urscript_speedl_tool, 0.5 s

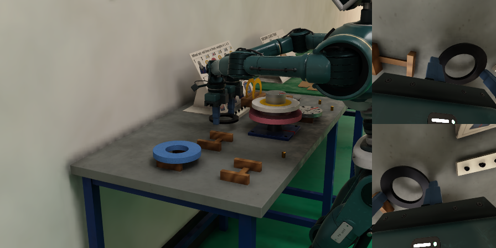R 171 570 1872, -1 100 0, 50 0 86, 0. L 102 570 1756, 0 100 0, 48 0 88, 0. Base. Camera 620, -1 31 95, 100 3 0

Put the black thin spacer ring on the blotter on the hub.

speedl(in_tool([-0.071, 0.009, -0.181, 0.00, 0.00, 0.00]), a=5) # right
rq_move(255) # right
speedl(in_tool([-0.070, 0.019, -0.178, 0.00, 0.00, 0.00]), a=5) # left
rq_move(252) # left
set_base([0.000, 0.000, 0.000])
